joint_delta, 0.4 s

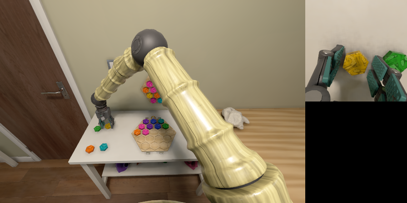R joints 120 -11 32 82 -32 -45 61, 771 168 27, 0 0 -100, 20 98 0, 57. Torso joints 595. Base. Head -13 36. Camera 136 -20 659, 78 -18 -59, -22 -97 0

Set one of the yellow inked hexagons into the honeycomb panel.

R502498498502498505503482 B500500500
